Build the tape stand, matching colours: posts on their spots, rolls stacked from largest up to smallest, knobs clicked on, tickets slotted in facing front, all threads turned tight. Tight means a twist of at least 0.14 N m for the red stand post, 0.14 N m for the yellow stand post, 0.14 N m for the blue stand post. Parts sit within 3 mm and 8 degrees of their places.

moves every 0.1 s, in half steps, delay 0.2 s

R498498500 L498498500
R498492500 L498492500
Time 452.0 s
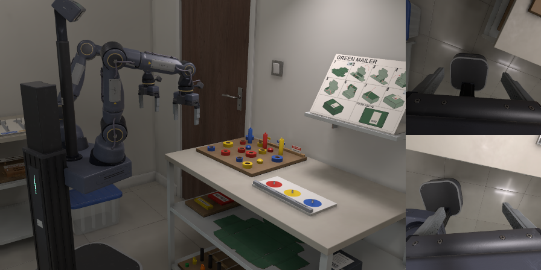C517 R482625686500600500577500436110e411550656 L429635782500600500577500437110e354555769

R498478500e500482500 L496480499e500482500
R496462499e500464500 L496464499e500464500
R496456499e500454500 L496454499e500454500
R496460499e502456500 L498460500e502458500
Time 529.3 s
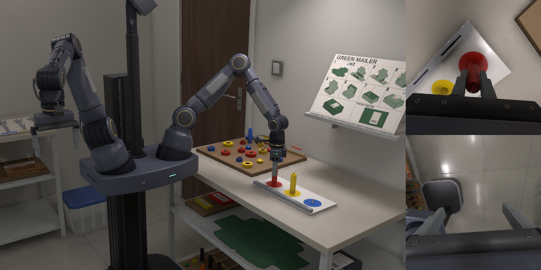C517 R385615555500600500419500442110e374540631 L581679668499600500523500597023e541564706

hold
hold
hold
hold
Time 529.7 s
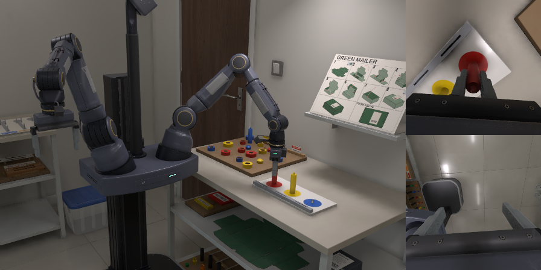C517 R385615555500600500419500442110e374540631 L581679668500600500524500597025e541564705

hold
L498500499500496500500
L500500500500462500500e502502499
L499500502500418500500
L499498502500390500500
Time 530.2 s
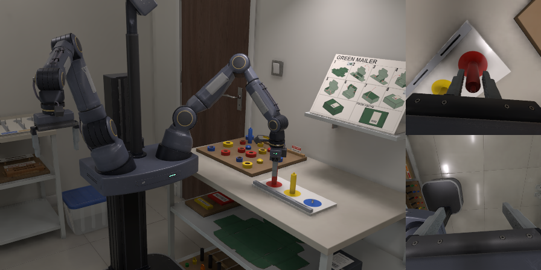C517 R385615555500600500419500442110e374540631 L581679668500600500523500597034e541564705

L498498501500384500500
L498498501500382500500
L499498502500382500500
L499498502501382498500
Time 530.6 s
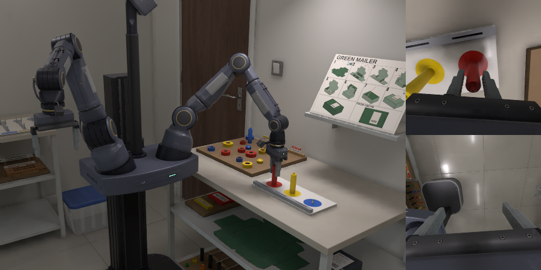C517 R385615555500600500419500442110e374540631 L581679668500600500456500590034e541563702

L499498502501380498500
L498498501500382500500
L498498501500384500500
L498498501500380500500
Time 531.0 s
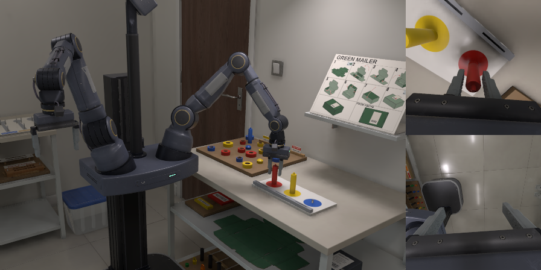C517 R385615555500600500419500442110e374540631 L581679668500600500404500527034e539561697

L498498501500380500500
L499498502500382500500
L499498502501380498500
L498498501501382498500
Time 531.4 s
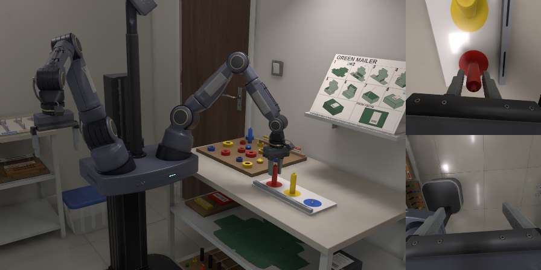C517 R385615555500600500419500442110e374540631 L581679668500600500421500439034e538559690

L496500501500382500500
L498500501500382500500
L500498500500384500500
L498498499500380500500
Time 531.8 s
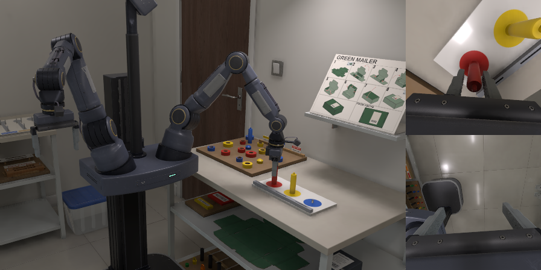C517 R385615555500600500419500442110e374540631 L581679668500600500483500401034e536558685

L498498501500382500500
L498500501501382498500
L498498501501382498500
L498498501500380500500
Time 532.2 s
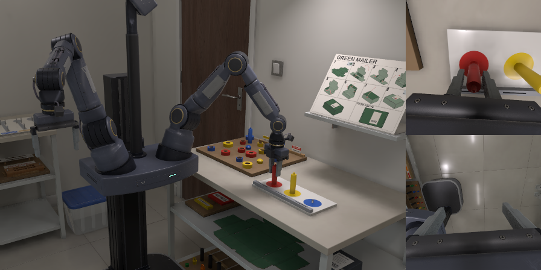C517 R385615555500600500419500442110e374540631 L581679668500600500569500427034e534558675

L498498501500382500500
L500500500501382498500
L498500499501382498500
L498498501500380500500
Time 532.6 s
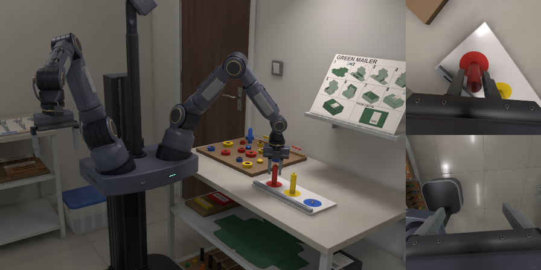C517 R385615555500600500419500442110e374540631 L581679668500600500600500502034e532559667

L498498501500380500500
L500500500501384498500
L500500500501386498500
L499498502500422500500
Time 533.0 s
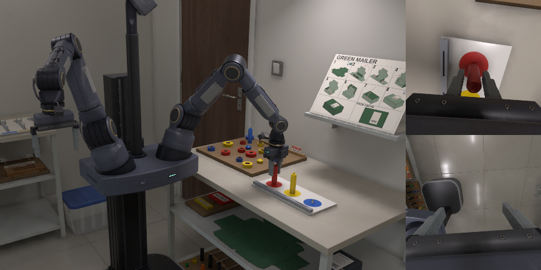C517 R385615555500600500419500442110e374540631 L581679668500600500572500569034e530561659

L499498502500464500500
hold
L499500502500500500485
hold
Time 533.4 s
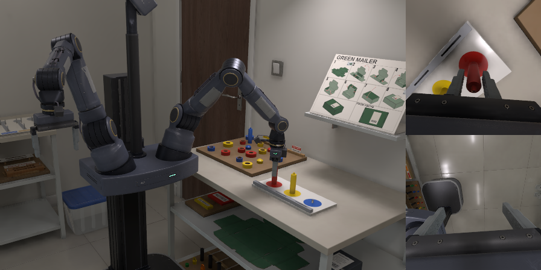C517 R385615555500600500419500442110e374540631 L581679668500600500523500597034e529564653

hold
L498498501
hold
hold
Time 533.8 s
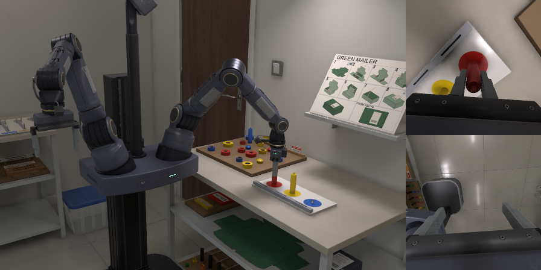C517 R385615555500600500419500442110e374540631 L581679668500600500523500597023e529564653

L498498501500504500500
L498498501500536500494
L498498501500578500500
L498498501500606500500
L498498501500610500500
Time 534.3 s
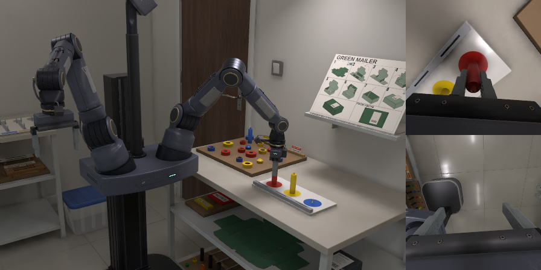C517 R385615555500600500419500442110e374540631 L581679668500600500531500595023e529564654

L498498501500612500500
L498498501499612502500
L498498501499612502500
L498498501499610502500
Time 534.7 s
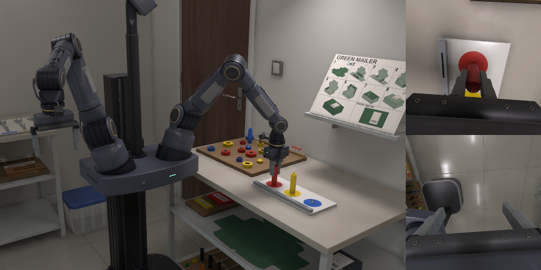C517 R385615555500600500419500442110e374540631 L581679668500600501588499548023e531561662

L498498501499612502500
L497498503499610502500
L497498503499610502500
L497498503499610502500
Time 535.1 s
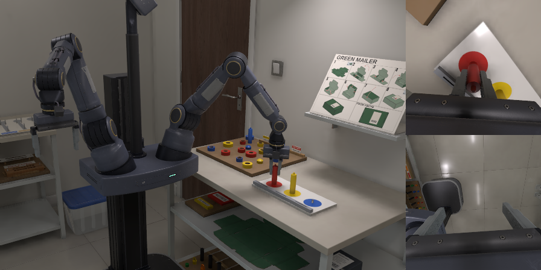C517 R385615555500600500419500442110e374540631 L581679668501600500596500470023e533559671

L497498503499612502500
L497498503499610502500
L497498503501610502500
L497498503501610502500
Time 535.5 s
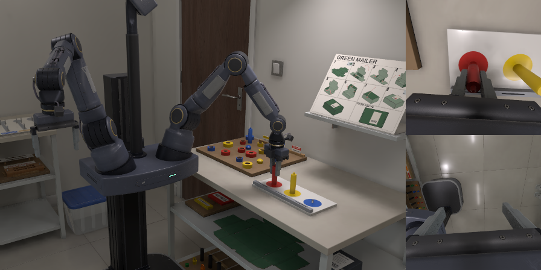C517 R385615555500600500419500442110e374540631 L581679668501600500546499411023e535558679

L497498503501612502500
L497498503502610501500
L497498503502610501500
L499498504502610501500
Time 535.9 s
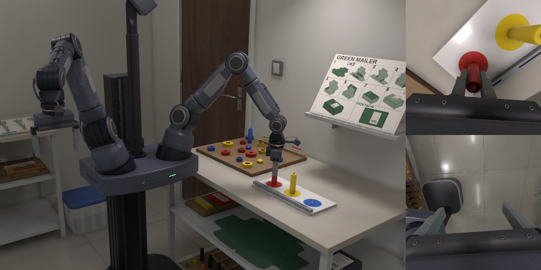C517 R385615555500600500419500442110e374540631 L581679668501600499470500405023e536558685

L499498504502610501500
L499498504502610501500
L499500504502610501500
L499500504502610501500
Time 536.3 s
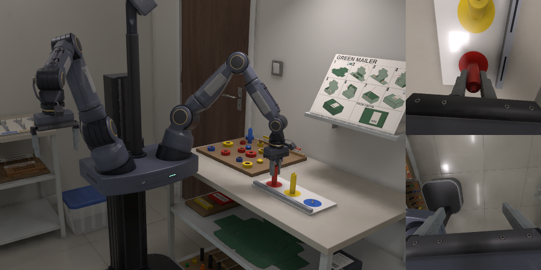C517 R385615555500600500419500442110e374540631 L581679668500600499411500454023e538559691

L499498504502610501500
L499498504502612501500
L499498504502610501500
L499498504500610500500
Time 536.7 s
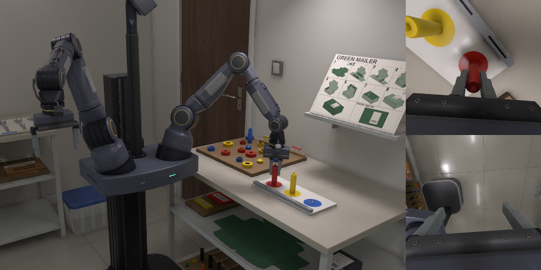C517 R385615555500600500419500442110e374540631 L581679668500600499405500531023e539561697

L499498504500608500500
L499498502501610498500e506512527
L499498502501592498500
L499498502500574500500
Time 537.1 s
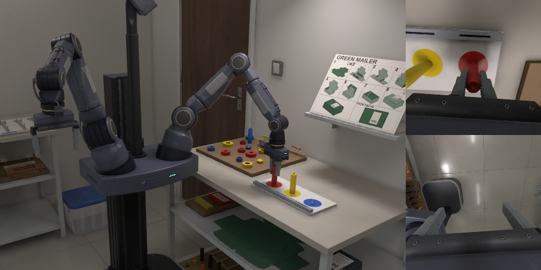C517 R385615555500600500419500442110e374540631 L581679668499600500455500589023e541563702

L499498502501552498500
L499498502501536498500
L499498502500522500500
hold
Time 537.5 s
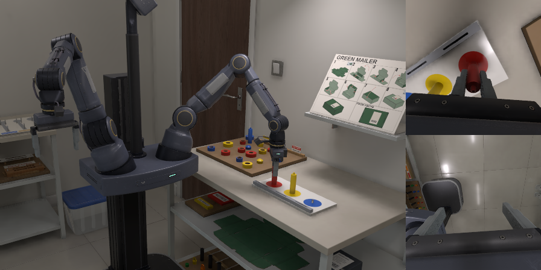C517 R385615555500600500419500442110e374540631 L581679668500600500507500600023e542565705

hold
L499498502501500498511
hold
L499498502500500500500
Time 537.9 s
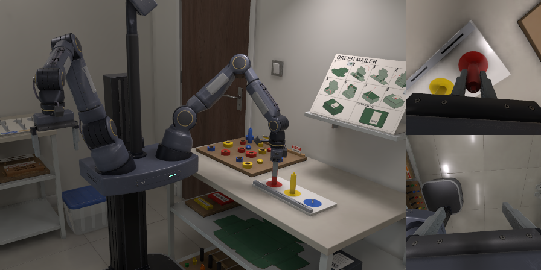C517 R385615555500600500419500442110e374540631 L581680668499600500517500599023e542565706

hold
hold
hold
L498498501
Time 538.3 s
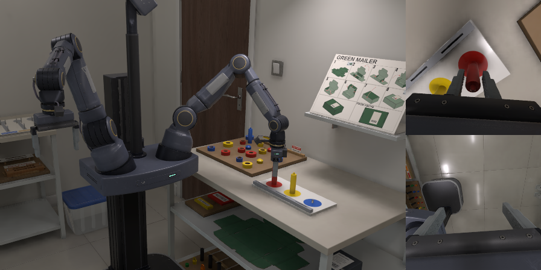C517 R385615555500600500419500442110e374540631 L581679668499600500517500599034e542565706

L498474501
L499442504
L497412510
L496398520500498500504
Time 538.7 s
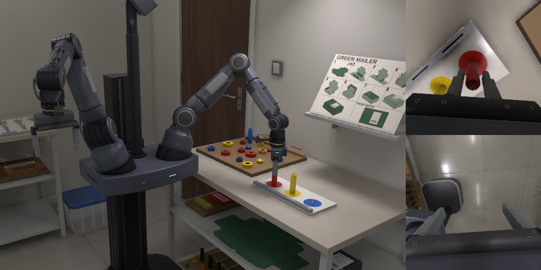C517 R385615555500600500419500442110e374540631 L581676668500600500517500599034e541564706

L494418546500486500500
L492448575500468500500
L489480603500440500500
L489496612500416500500
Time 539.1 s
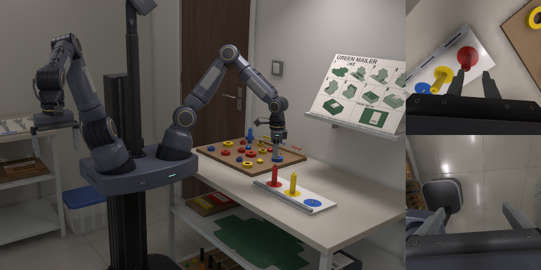C517 R385615555500600500419500442110e374540631 L580659675500600500510500600034e530555709

L487504617500400500500
L487504617500396500500
L487504617500398500500
L489504618500398500500
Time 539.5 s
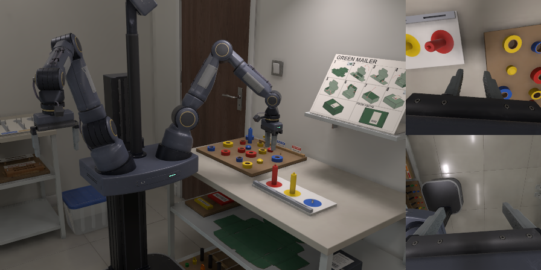C517 R385615555500600500419500442110e374540631 L579658698500600500451500587038e521550712

L490504616502398501500
L488504615502398501500
L487504617500396500500
L488504615500398500500
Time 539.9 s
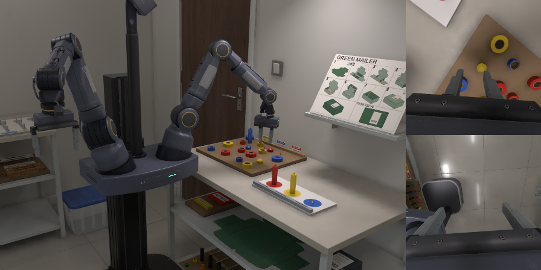C517 R385615555500600500419500442110e374540631 L577659722500600500405500531038e519549714

L489502618500398500500
L488504615502398501500e518522529
L488504615502398501500
L488504615500396500500
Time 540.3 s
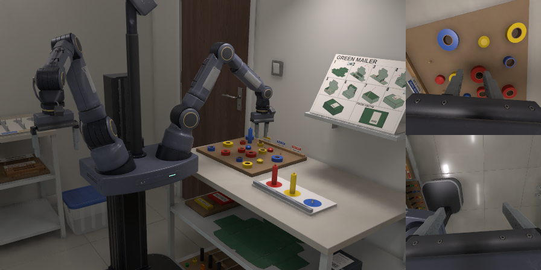C517 R385615555500600500419500442110e374540631 L575660749500600500413500451038e522553719

L488502615500396500500
L488504615500398500500
L489504618502396501500
L488504615502396501500
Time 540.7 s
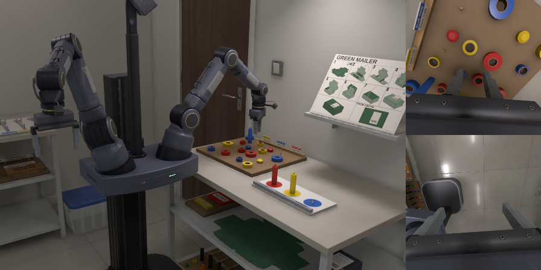C517 R385615555500600500419500442110e374540631 L573661770500600499461499408038e526558724

L487504619502398501500
L487504619501406498500
L490504601501434498500
L491502583502462501500
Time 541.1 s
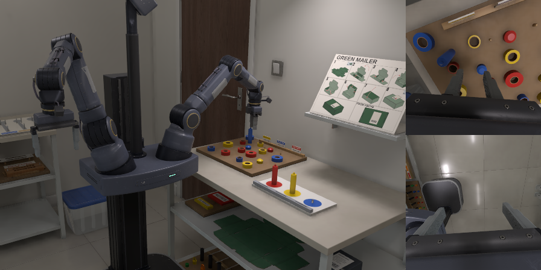C517 R385615555500600500419500442110e374540631 L571662794500600500531500405038e533569733

L496500549502486501500
L496498520
hold
hold
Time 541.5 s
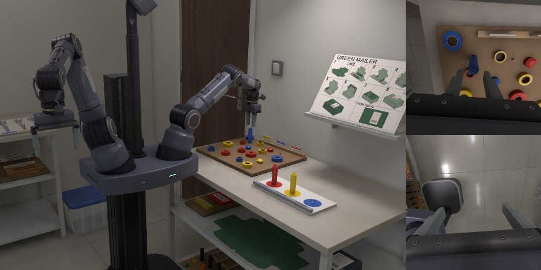C517 R385615555500600500419500442110e374540631 L570663809500600500554500416038e534581743

L501530498
R498500499 L501560496
L501574496
L501558498501500498481
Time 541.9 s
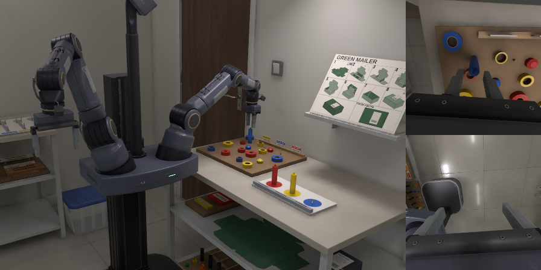C517 R385615555500600500419500442110e374540631 L570666809500600500554500416038e534582744

L498536499
L498512499
hold
hold
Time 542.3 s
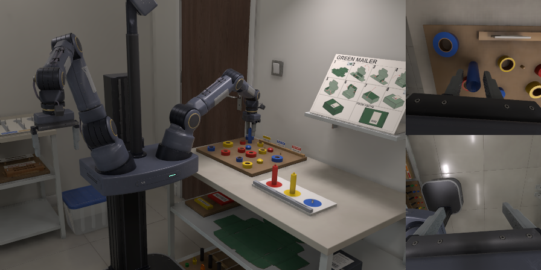C517 R385615555500600500419500442110e374540631 L570677809500600500554500416035e536587745

hold
L499492498
L499468496500500500494
L500440492
L504430472
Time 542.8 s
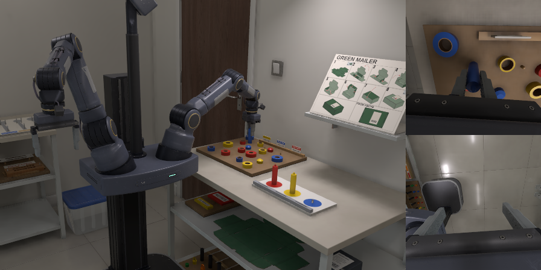C517 R385615555500600500419500442110e374540631 L570676808500600500554500416023e536586745

L509436450500496500500
L519460418499486502500
L527480391499474502500
L531492371500464500500
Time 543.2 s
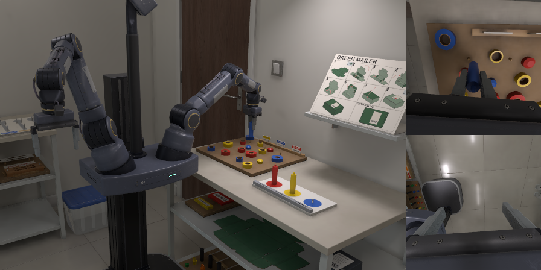C517 R385615555500600500419500442110e374540631 L572665803501600500555500416023e535578740

L530496367500456500500
L530496367500454500500
L532498368500452500500
L530498373500452500500
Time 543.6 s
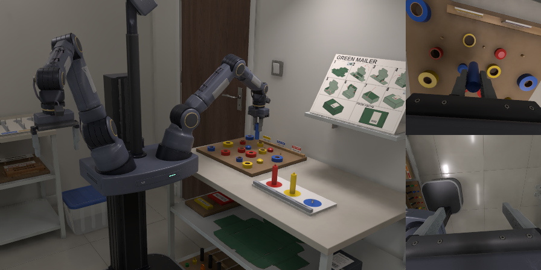C517 R385615555500600500419500442110e374540631 L577663779500600500573500431023e535566725

L529498371500452500500
L529496371500452500500
L532496368498452499500
L531498369498452499500
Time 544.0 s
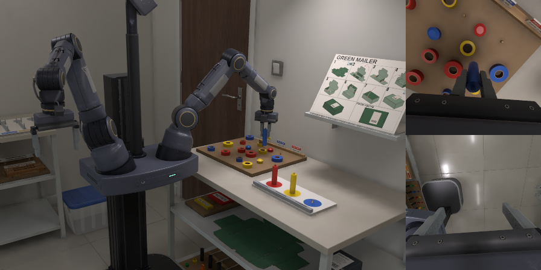C517 R385615555500600500419500442110e374540631 L583663752500600501591500459023e534559712

L531498371500452500500
L529498369500452500500
L530498367500452500500e504498453
L531498371500452500500
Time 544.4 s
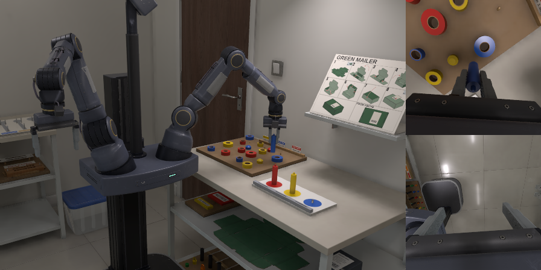C517 R385615555500600500419500442110e374540631 L590662725500600500600500492023e533556701

L531498369499450498500
L530498367499450498500
L529496371500452500500
L531496371500452500500
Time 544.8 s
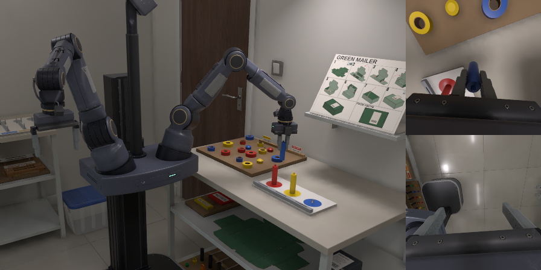C517 R385615555500600500419500442110e374540631 L596662698500600500597500526023e534556690

L531498371500452500500
L529500369499452498500
L529502371499452498500
L529514371498452499500
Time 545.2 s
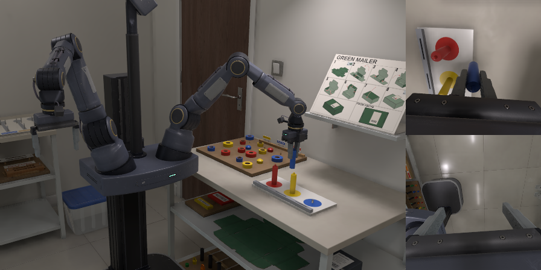C517 R385615555500600500419500442110e374540631 L602662671499600500582500557023e537561675

L529526377500454500500
L529540377500462500500
L527544385501470498500
L522540408498482499500
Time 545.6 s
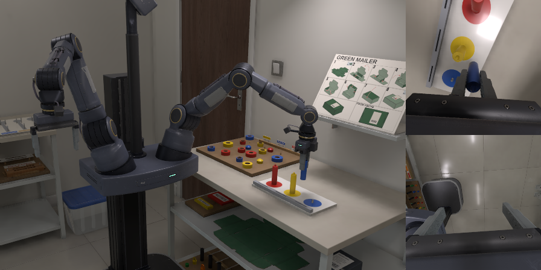C517 R385615555500600500419500442110e374540631 L608665645500600500560500580023e540571659

L513528435498490499500
L508514467
L502502488
L500498500
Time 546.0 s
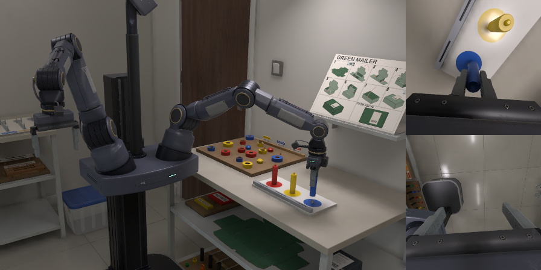C517 R385615555500600500419500442110e374540631 L612673625499600500547500588023e544586649

hold
hold
L496502501
L494504498
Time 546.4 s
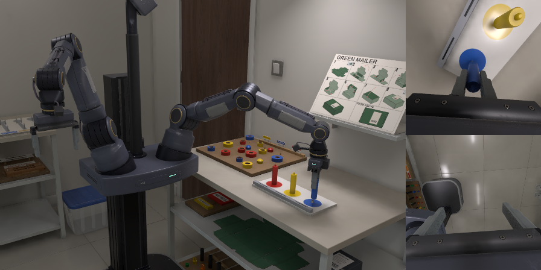C517 R385615555500600500419500442110e374540631 L613674623500600500546500589023e544587648

L494510498
L496514499
L498516501
L499516502
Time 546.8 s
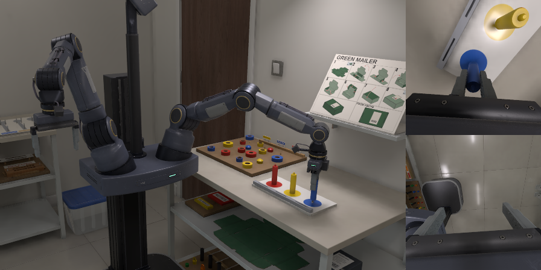C517 R385615555500600500419500442110e374540631 L612675623500600500546500589023e544588648

hold
hold
hold
L500500500500546500500
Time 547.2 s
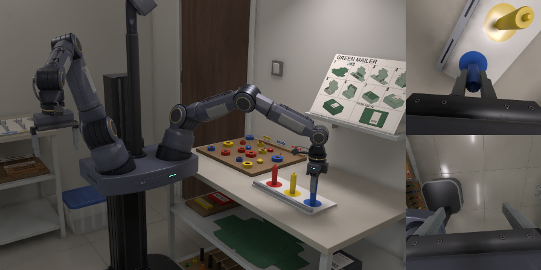C517 R385615555500600500419500442110e374540631 L612678623500600500546500589023e544589647

L499500502500594500500
L499500502500616500500
L500500500500618500500
L500500500500618500500
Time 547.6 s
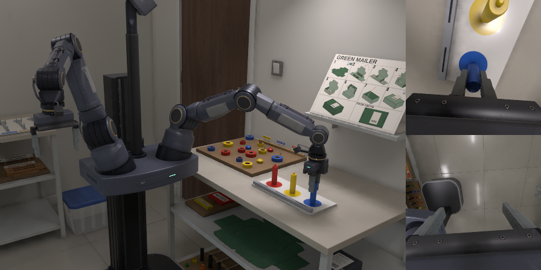C517 R385615555500600500419500442110e374540631 L612678623500600500578500563023e545588649

L498500499500620500500
L498500499500618500500
L498500499499618502500
L498500499499618502500
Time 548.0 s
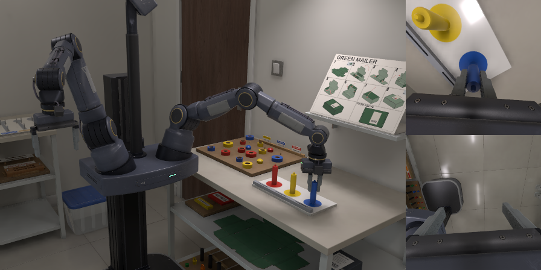C517 R385615555500600500419500442110e374540631 L612678623500600500599500484023e547587652

L496500499499618502500
L496500501499620502500
L496500501499620502500
L496500501499618502500
